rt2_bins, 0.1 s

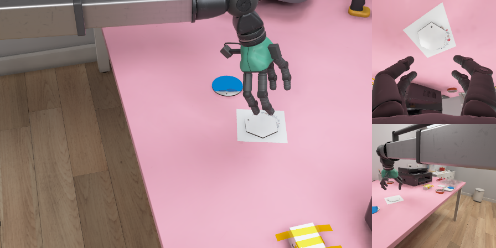R 848 536 96, 39 1 -92, -1 100 0, 79, tips 18 -48 147, 18 47 147, -18 47 147, -18 -47 147. Camera 1175 -428 976, -36 62 -70, 86 50 1

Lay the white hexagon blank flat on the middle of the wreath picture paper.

0 128 128 137 128 126 128 94 128 128 128 128 128 128 128 128 128 128 128 128
